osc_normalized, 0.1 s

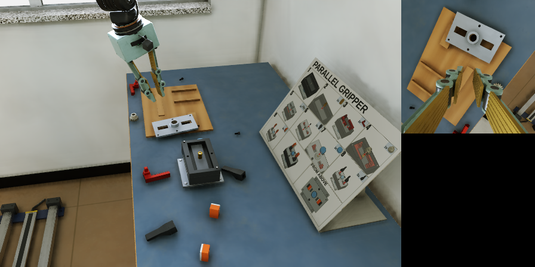R 685 515 115, 25 7 -97, -89 -38 -26, 24. Camera 628 -513 710, 16 78 -60, 98 -20 1

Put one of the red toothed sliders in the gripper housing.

[-0.046, 0.154, -0.003, -0.068, -0.011, 0.217, 0.73]
